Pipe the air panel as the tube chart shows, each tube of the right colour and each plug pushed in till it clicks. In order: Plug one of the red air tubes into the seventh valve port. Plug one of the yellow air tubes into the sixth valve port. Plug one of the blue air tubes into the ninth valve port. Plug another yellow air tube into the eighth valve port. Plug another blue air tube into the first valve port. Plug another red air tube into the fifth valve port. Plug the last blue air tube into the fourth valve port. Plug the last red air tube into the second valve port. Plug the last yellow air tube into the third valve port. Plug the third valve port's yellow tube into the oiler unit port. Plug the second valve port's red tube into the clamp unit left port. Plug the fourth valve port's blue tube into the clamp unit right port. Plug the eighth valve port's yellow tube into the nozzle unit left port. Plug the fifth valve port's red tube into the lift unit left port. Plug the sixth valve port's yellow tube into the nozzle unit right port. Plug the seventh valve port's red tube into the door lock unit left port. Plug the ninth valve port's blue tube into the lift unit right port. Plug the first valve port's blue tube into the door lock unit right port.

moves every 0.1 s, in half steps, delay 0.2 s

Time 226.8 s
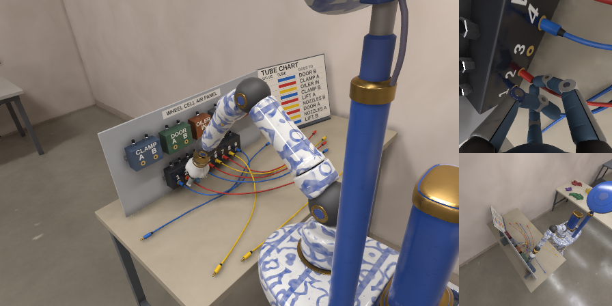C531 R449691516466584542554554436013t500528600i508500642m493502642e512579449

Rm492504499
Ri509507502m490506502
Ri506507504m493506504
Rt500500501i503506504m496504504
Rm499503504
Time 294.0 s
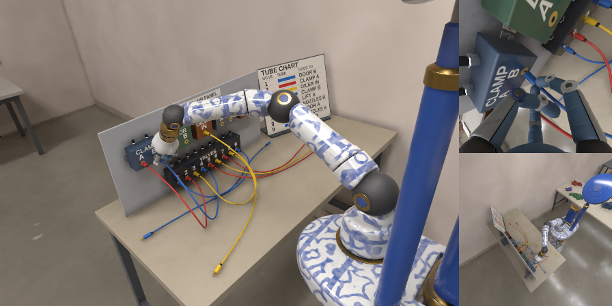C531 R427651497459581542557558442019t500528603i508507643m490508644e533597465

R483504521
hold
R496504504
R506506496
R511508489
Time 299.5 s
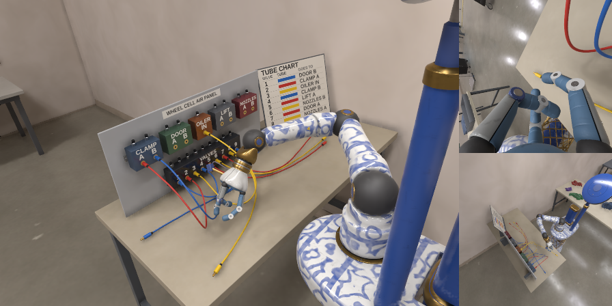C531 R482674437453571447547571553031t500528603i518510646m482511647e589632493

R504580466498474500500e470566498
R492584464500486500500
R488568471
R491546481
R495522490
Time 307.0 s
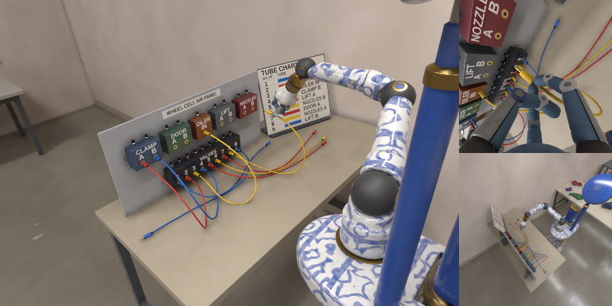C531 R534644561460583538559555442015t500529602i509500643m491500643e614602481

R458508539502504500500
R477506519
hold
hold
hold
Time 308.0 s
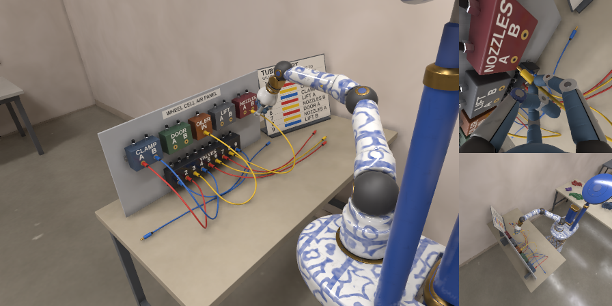C531 R520651575461583540558556440015t500529602i509500643m491500643e595608488

hold
hold
R502498500
hold
hold
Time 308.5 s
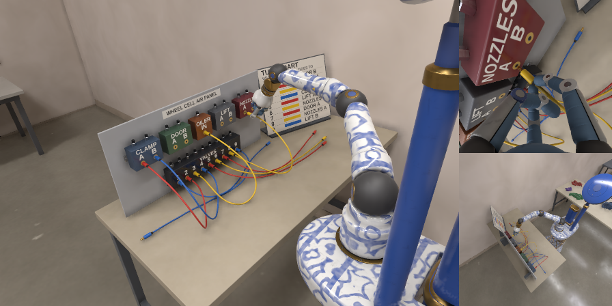C531 R517652578462583540558555440015t500528603i509500643m491500643e592609489

hold
R498502502502500502500
R496502502502500504500
R496502504
R494500506
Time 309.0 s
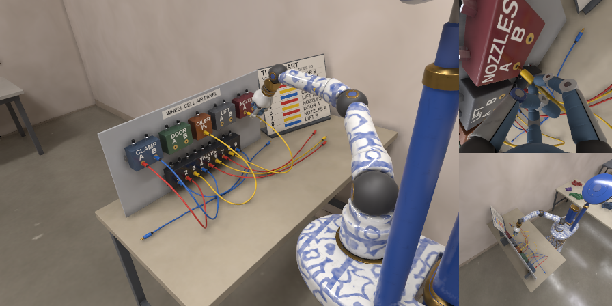C531 R517653578461582541558557441015t500529602i509500643m491500643e593610489

R492500506
R494498506502500500500
R491496511
R485494515
R479494519
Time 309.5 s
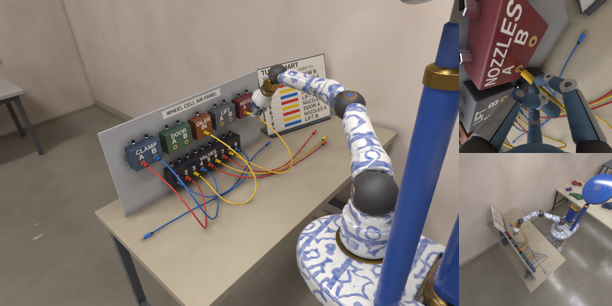C531 R516652580460582541557557441015t500528603i510502643m492502643e590610490

R477494521
R477498521
R477502521t500500499
hold
R489504511502500502500t500499500
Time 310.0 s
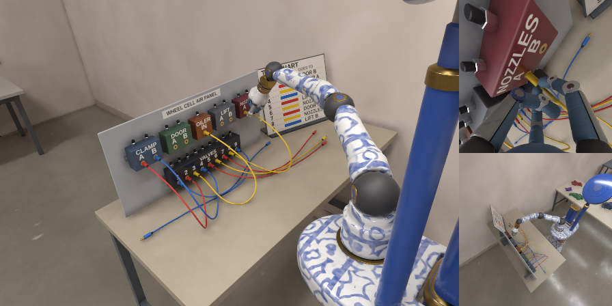C531 R513651583461583540558556441022t500529602i509511644m491511644e580612490

R496506502
R504506494
R511510487t500500498
R513512483
R509508487
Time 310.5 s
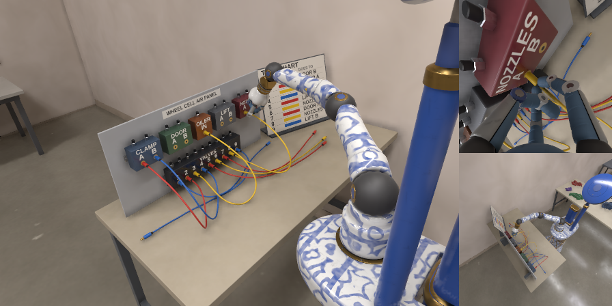C531 R514652582460582541557557442016t500528602i510504643m491504643e586611490

hold
R506498496
Rt500500501m513501494
Ri486502493
Rt500500502
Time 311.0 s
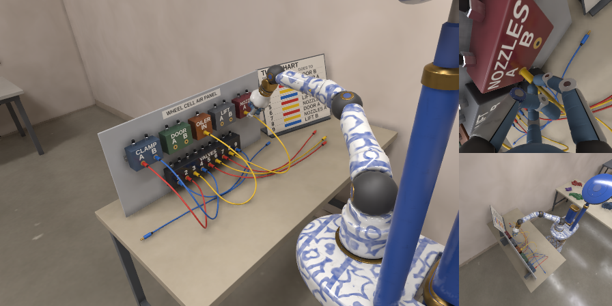C531 R514653581460582541557558442015t500528600i510499643m492499642e589611490

hold
hold
Rt500500498i506504500m494504500
Ri507504499m493504499
Ri507504499m493505499
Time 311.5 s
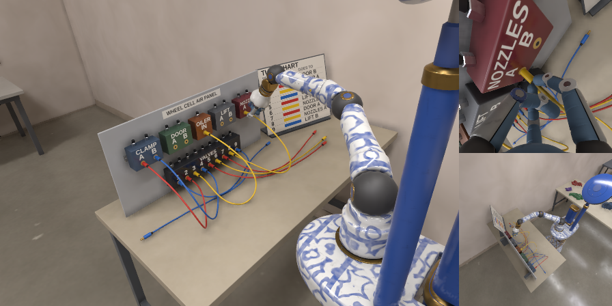C531 R514653580460582541557558442016t500528602i510499642m491499642e589611490

Ri509506501m491506501
Ri506507504m493507504
Rt500500501i502506504m497506504
Ri499504503m500504503
Rt500500502i498502502m501502502
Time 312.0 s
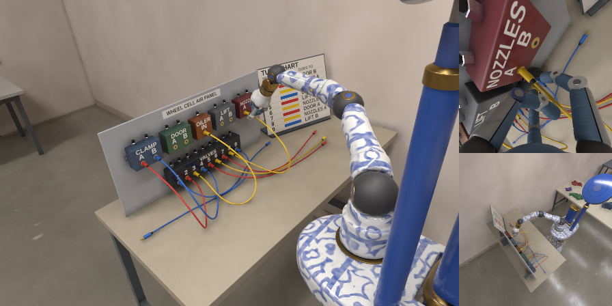C531 R515653580460582541557558442032t500528600i520508645m480509645e590611490

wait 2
Rm501500500
hold
R502496498
R511476489
R523454479
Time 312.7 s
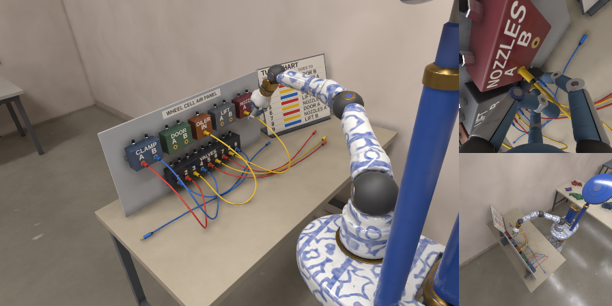C531 R515652580460582541557558442031t500528602i518510647m482511646e590610490

R545446475500510500500
R563452480502520500500e559462474
R574470490502528502500
R576488499502534502500
R576496503502538502500
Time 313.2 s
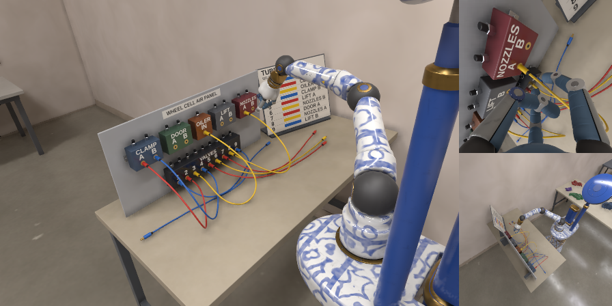C531 R526641576464581546551559437031t500528602i518510647m482511646e599603485

R574498506502538502500
R572500506504538502500
R570508504504538500500
R566516504504538500500
R562522504504538500500
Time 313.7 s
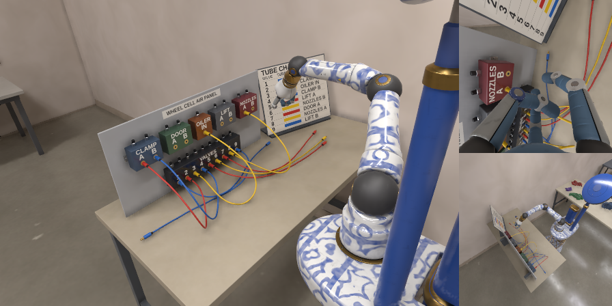C531 R547640577481578559525562426031t500528602i518510647m482511646e611595478

R558530505504538500500e504490492
R554536505504538500500e500496498
R552544505504538500500e492498502
R548552503504540498500e487502509
R544558503504540498500
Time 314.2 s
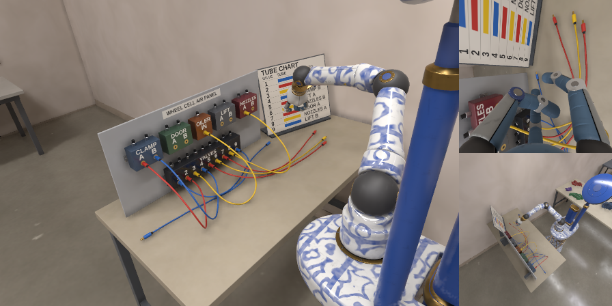C531 R566650579505575566495566425031t500528602i518510647m482511646e613590474

R542562503504538498500
R542562503504538498500
R544562503504538498500
R542562505504538498500
R542566505504538498500
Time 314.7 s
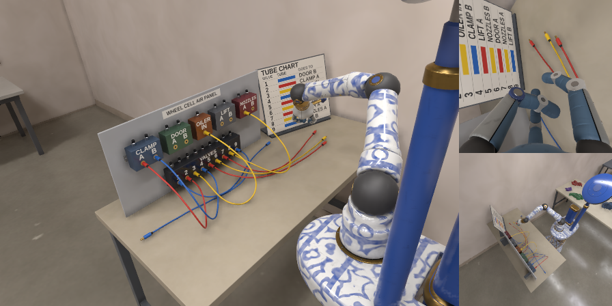C531 R578666580529572562471569434031t500528602i518510647m482511646e608595479

R545570507504538498500e480554531
R545576509504536498500e482562531
R541582518504526500500e486566529
R535582524502514500500
R527568520
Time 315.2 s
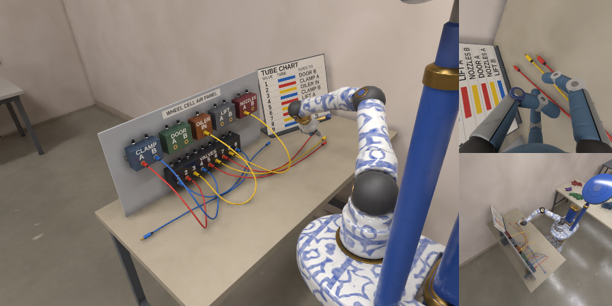C531 R590683582548570553453571448031t500528602i518510647m482511646e604606486

R517546515
R506524508
hold
hold
hold
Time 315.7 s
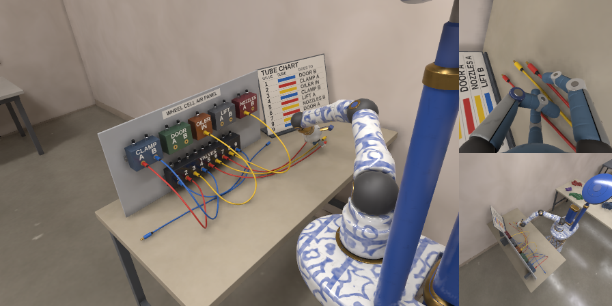C531 R595697586550570551452572450031t500528602i518510647m482511646e602618490

hold
R511514511
R519528521
R519530521502498498500
R515524517
R513520513
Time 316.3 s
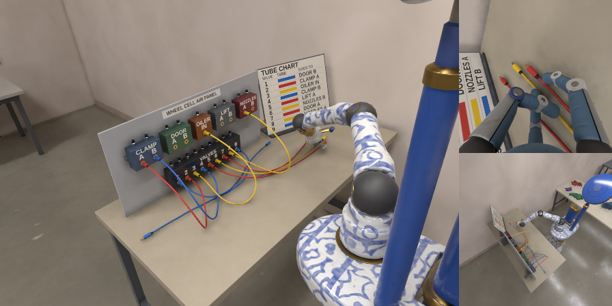C531 R598701589550569552452572450031t500528602i518510647m482511646e601622491

R511518511
R508512508
Ri500502500
Ri501504501
Ri502506502
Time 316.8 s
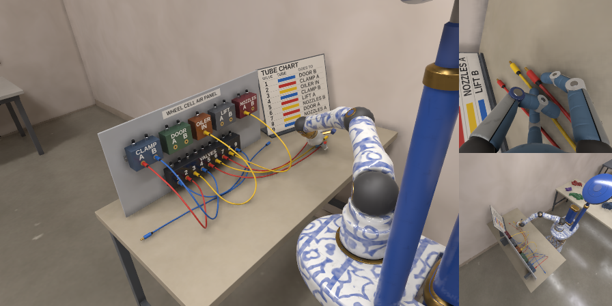C531 R600704591550569553453572450028t500528602i518508646m483507645e601626491

Ri502508503
R504510502i503510503
R504512502i504512503
R502514502i505513503
Ri506514504
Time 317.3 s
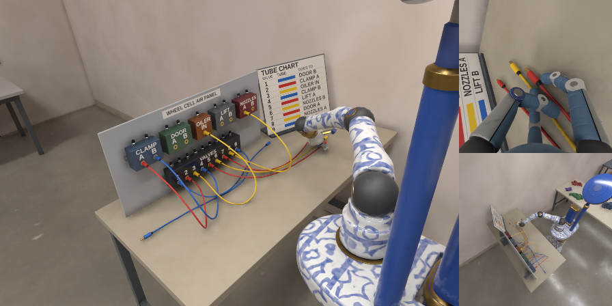C531 R600704591550569553453573450028t500528602i517509646m483507645e601626491

Ri508516504
Ri508517504
Ri509519504
Ri510520504
Ri510521504
Ri511521503
R504518502
R502520502
R502520500i509520503
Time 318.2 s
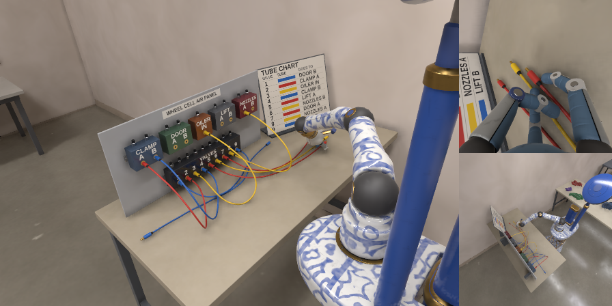C531 R600704591550569553453573450028t500528602i517510646m484508645e600626491

Ri507519503
Ri506519504
Ri504518504
Ri501509503m509498500
Ri491498501m514494494
Ri486494494m515494493
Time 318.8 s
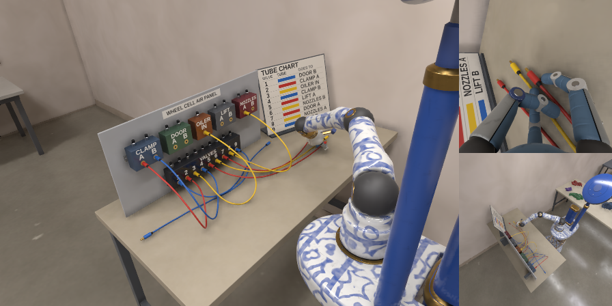C531 R600704591550568553453573450028t500528602i517509645m483507645e601626491

Ri487496493m515494491
R502508502500500502500i489499494m515496491
R502506502i489499495m516499492
Ri487498495m515500492
Ri487498494
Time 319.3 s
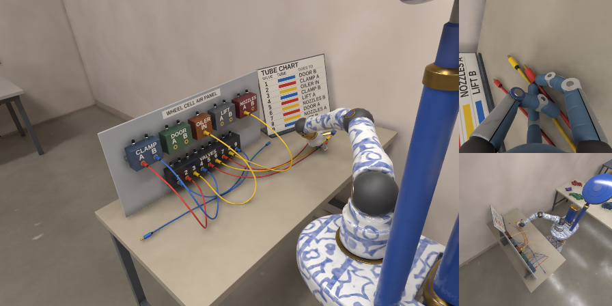C531 R600706591550569553453572450015t500528602i512501643m494499640e601627491

Rt500500498i486497494
hold
Rt500500498
hold
hold
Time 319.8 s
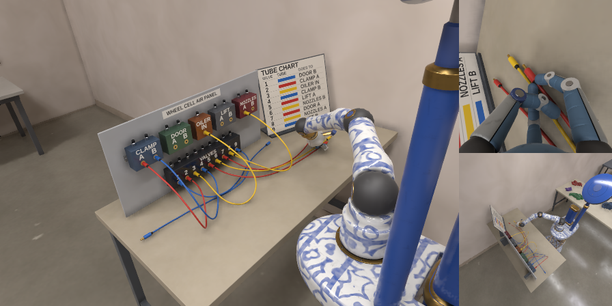C531 R600706591549569553453572450015t500528601i512501643m494498641e601627491

hold
R498478494
R491452485500498500500
R479446455500490500500
R467460424500484498500e548424469
R464472406500480498500
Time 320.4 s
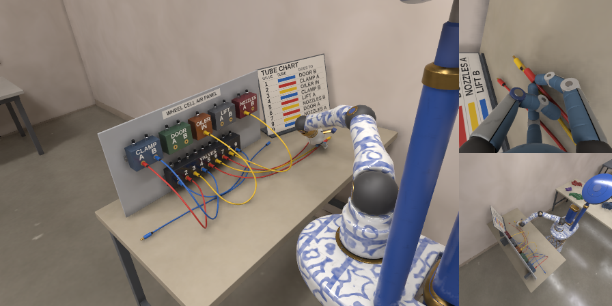C531 R599699589548569554453572449014t500528600i512501643m494499641e604618489

R462478402498478500500
R460482400496476500500
R460484400496476500500
R458486402496476500500e522448463
R454484403496474500500e518454463
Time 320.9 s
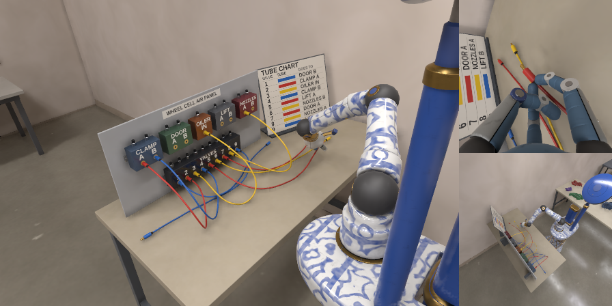C531 R588692564537569562465573441015t500528600i512501643m494499641e614599479

R452484405494472500500e512454463
R448484407492470500500e508456465
R446486409490468499500e504458468
R445488411490466499500
R441488413488466501500
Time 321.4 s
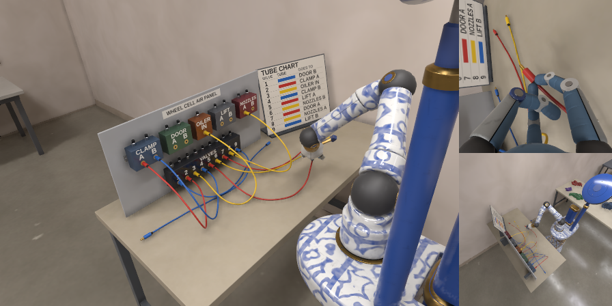C531 R575688539520572567481570431014t500528600i512501643m494499641e617587469

R439486415488466501500
R437484418488464501500e494464466
R437482424486462501500e492464464
R438476436488462501500e486460461
R437466448490462501500e481456457
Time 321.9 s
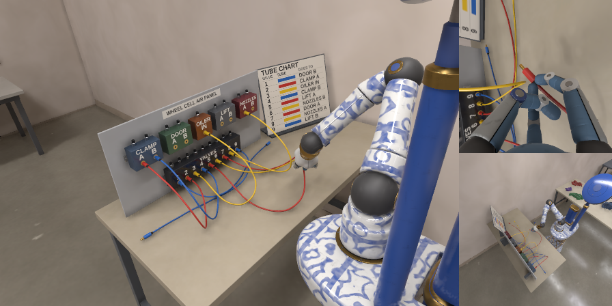C531 R558684516499578563505563422015t500528600i512501643m494499641e615577461

R434454466490462501500e477452449
R435442484490462499500e470450442
R436432506492464498500
R439422524496464502500
R442416540498466502500e522504495
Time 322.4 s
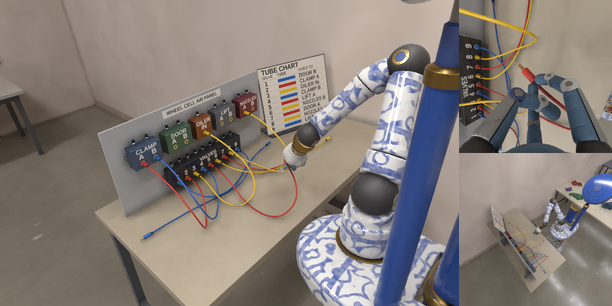C531 R541672506480583552532556424014t500528600i512501643m494499641e608564447

R447416547500470502500e544534531
R445422555500472502500e539546554
R441430560500476502500e516548563
R436448566500480502500e488546571
R430464572500486502500
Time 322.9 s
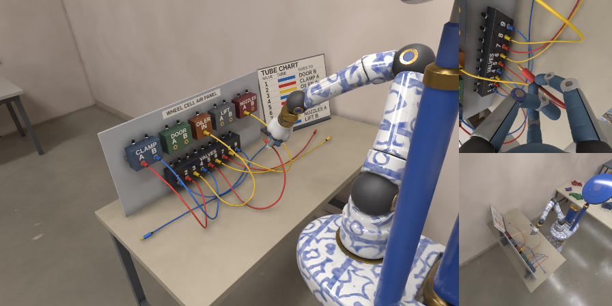C531 R527653516467583545551555434014t500528600i512501643m494499641e613569451

R426484575500492502500
R426498577502496502500
R430506574
R436510568
R449508553
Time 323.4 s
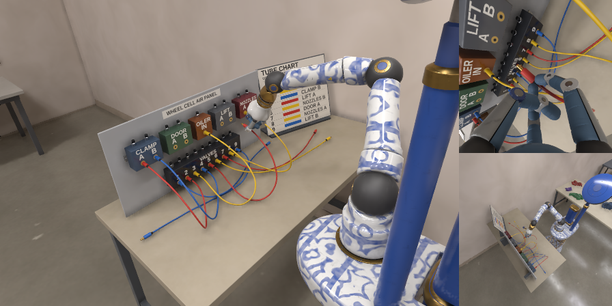C531 R506646537462584539558555440014t500528600i512501643m494499641e599583474

R464506538
R483502521
hold
hold
hold
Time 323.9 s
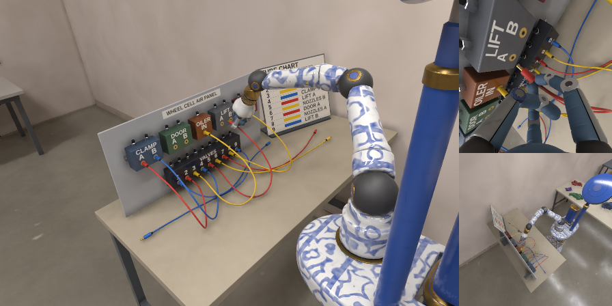C531 R496648548462583540558555440014t500528600i512501643m494499641e590589480

R500500500
R498500502
R488508509492494492500
R479518517485488487500
R473520522485488487500
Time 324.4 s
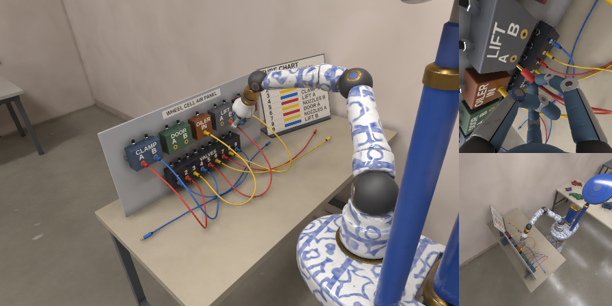C531 R496648549463585538560553440014t500528600i512501643m494499641e588591481

R477512519491492490500
R487504511498496496500
hold
hold
R500498500500500500500
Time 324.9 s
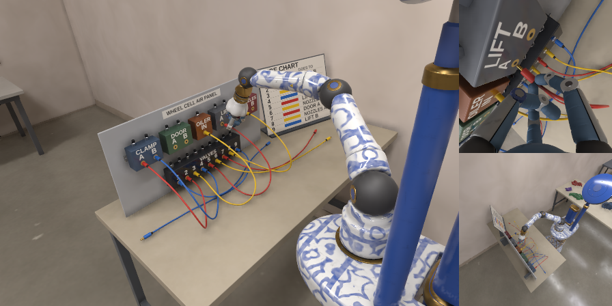C531 R491652552467590529568544441014t500528600i512501643m494499641e577598485

hold
hold
hold
R498500500
R496502502498500498500
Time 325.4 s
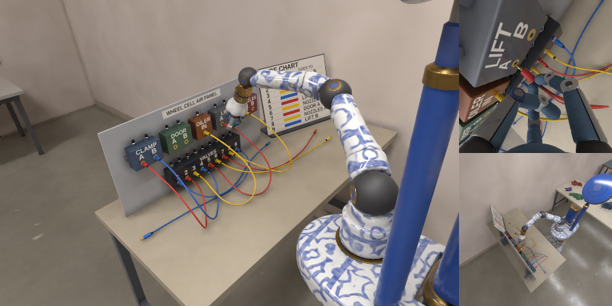C531 R491652552467590529568544441014t500528600i512501643m494499641e577598485

R494502504
R492500508
R492498506
R494498506
R491496511
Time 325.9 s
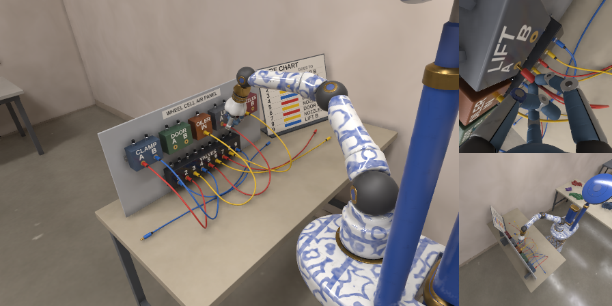C531 R490652553468590528568543440014t500528600i512501643m494499641e574599485

R485494517
R481492519
R479494521
R479498521
R479502521
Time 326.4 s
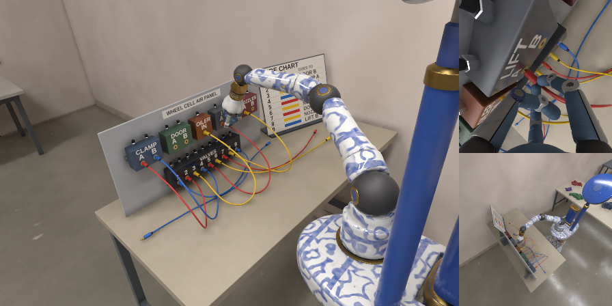C531 R487650556468591527568542440017t500528600i511507644m494506643e569601485

R485502515i487491492
R489504511i487488492
R496504502
R506506492
R513510485t500500501i487489492
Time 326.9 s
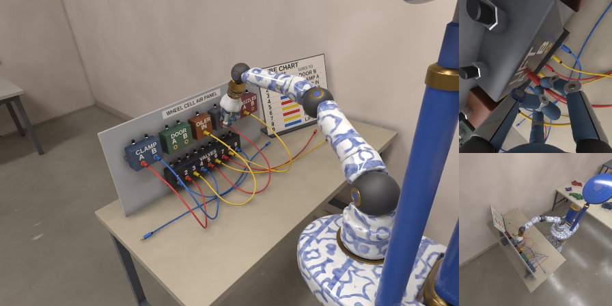C531 R486650558468591527568542440021t500528600i511511645m494510643e565603485

R515510483
R509506487
R506502494
hold
hold
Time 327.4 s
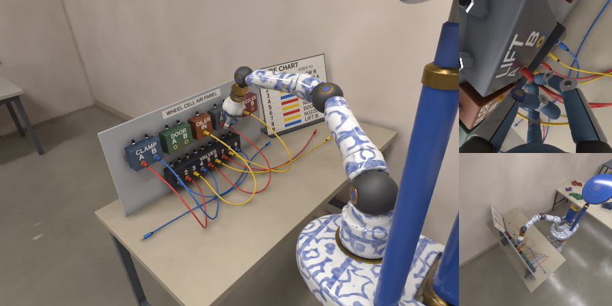C531 R488652555467590528568543441014t500528601i512499643m495499641e572600485

hold
Rt500500499i507504499m491505502
Rm492505500
Ri507505499m493505499
Rt500500501i509507501m489507503
Rt500500502i504507503m491507505
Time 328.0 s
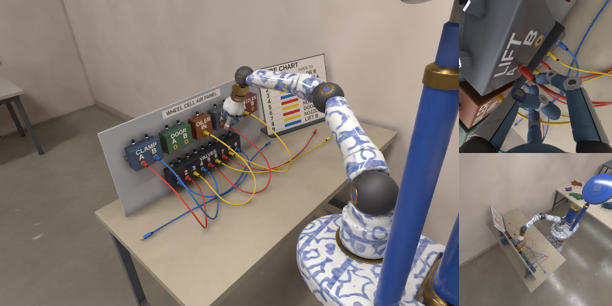C531 R489652555467590528568543440021t500528600i516502642m489502641e572600485

Ri501506504m495506505
Ri497503503m499503503
Rt500500501i497501502
Rt500500499
Rt500500498
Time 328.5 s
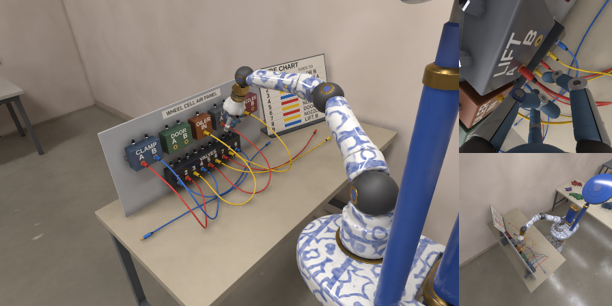C531 R489652555468590528568543440031t500528602i519510646m481510646e572600485

hold
hold
R508482492
R517464481t500500501
R528448470t500500502
R534442464
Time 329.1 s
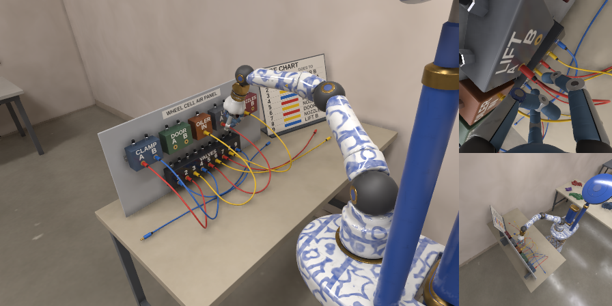C531 R490648553468590528568543440031t500528600i518510646m481510646e574597484

R538446462
R536456462t500500501
R530470468
R521480477
R509490487
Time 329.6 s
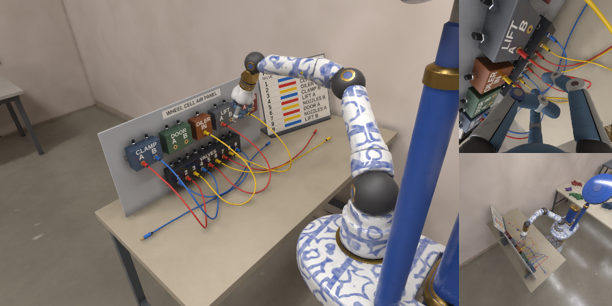C531 R499636544467590529568543440031t500528602i518510646m482510646e586587478

hold
hold
hold
B501499500
B506493500
